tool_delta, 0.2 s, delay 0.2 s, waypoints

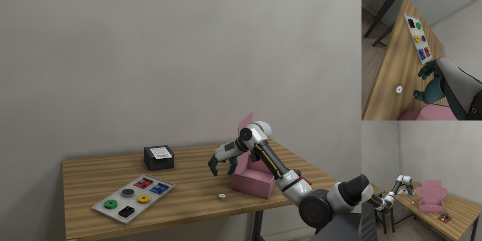R 186 579 1130, 2 94 34, -100 0 5, 36, tips 15 21 124, 23 73 125, 6 72 125, -10 40 66, -22 39 60. Base. Camera 1510, 1 32 95, 100 -4 0

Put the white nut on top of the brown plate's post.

R500489562497495488500t500500500i500500501m500500500r500500499l500500500 B500499500
